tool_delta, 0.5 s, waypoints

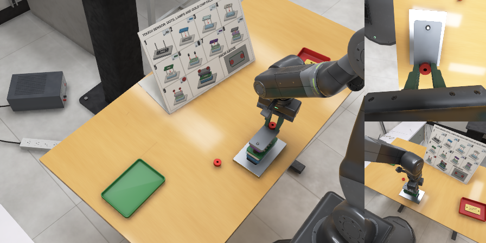R 273 966 717, 0 100 0, -85 0 53, 23. Base. Camera 1863, 0 80 60, 100 0 0

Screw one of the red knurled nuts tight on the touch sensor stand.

R501500501501500635497 B500500500
